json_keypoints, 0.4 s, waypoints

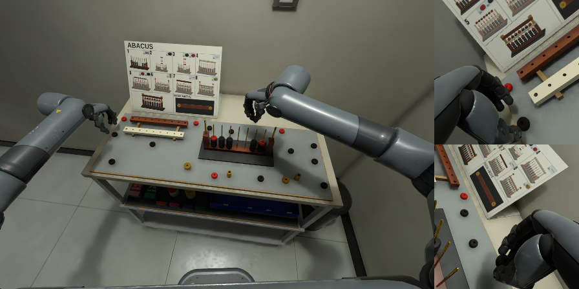R 635 -146 147, 1 0 -100, 89 46 1, 16, tips 17 28 124, 25 61 124, 6 61 125, -13 42 61. L 672 420 70, 1 0 -100, -99 15 -1, 34, tips 17 -22 124, 26 -72 124, 6 -72 124, -13 -40 67. Camera 125 -2 634, 62 -2 -79, -3 -100 0
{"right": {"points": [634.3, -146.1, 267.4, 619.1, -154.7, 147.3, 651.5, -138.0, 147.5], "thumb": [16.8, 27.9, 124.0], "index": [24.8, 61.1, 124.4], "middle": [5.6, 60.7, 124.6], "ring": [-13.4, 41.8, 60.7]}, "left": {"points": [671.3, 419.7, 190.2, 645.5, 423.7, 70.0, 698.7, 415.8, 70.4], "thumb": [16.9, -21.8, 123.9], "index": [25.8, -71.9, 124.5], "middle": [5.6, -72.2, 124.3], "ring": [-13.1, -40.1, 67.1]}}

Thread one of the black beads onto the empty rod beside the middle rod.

{"right": {"points": [605.0, -133.8, 293.6, 595.3, -136.1, 173.5, 616.9, -132.1, 173.7], "thumb": [17.0, 33.6, 123.0], "index": [24.8, 59.0, 124.0], "middle": [5.6, 58.6, 124.1], "ring": [-13.2, 41.3, 61.1]}, "left": {"points": [671.4, 420.0, 190.3, 645.4, 424.0, 70.1, 699.0, 416.1, 70.5], "thumb": [17.0, -21.5, 123.9], "index": [25.8, -72.4, 124.6], "middle": [5.6, -72.6, 124.4], "ring": [-12.9, -40.4, 66.7]}}
